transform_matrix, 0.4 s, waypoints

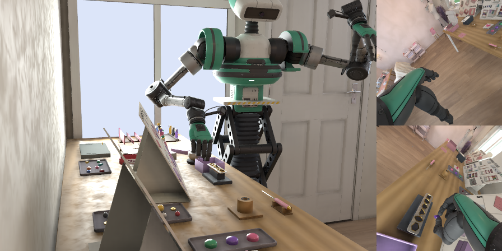R 423 -324 70, 0 0 -100, 100 1 0, 0, tips 17 35 107, 19 55 108, 7 44 67, -10 42 60, -21 40 54. L 434 275 439, 0 0 -100, -100 0 0, 96, tips 15 12 123, 21 -106 124, 4 -106 125, -13 -107 122, -28 -104 102. Base. Camera 1620 -643 391, -97 21 -15, 21 98 1
right matrix: -0.013 1.000 -0.002 0.423 1.000 0.013 -0.003 -0.324 -0.003 -0.002 -1.000 0.070; gripper: 0.000; thumb: 0.017 0.035 0.107; index: 0.019 0.055 0.108; middle: 0.007 0.044 0.067; ring: -0.010 0.042 0.060; little: -0.021 0.040 0.054
left matrix: -0.001 -1.000 -0.001 0.434 -1.000 0.001 0.001 0.275 -0.001 0.001 -1.000 0.439; gripper: 0.096; thumb: 0.015 0.012 0.123; index: 0.021 -0.106 0.124; middle: 0.004 -0.106 0.125; ring: -0.013 -0.107 0.122; little: -0.028 -0.104 0.102
base: 0.000 0.000 0.000

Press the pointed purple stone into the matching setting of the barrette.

right matrix: -0.014 1.000 -0.005 0.401 1.000 0.014 -0.003 -0.302 -0.003 -0.005 -1.000 0.061; thumb: 0.017 0.037 0.105; index: 0.019 0.052 0.107; ring: -0.010 0.042 0.061
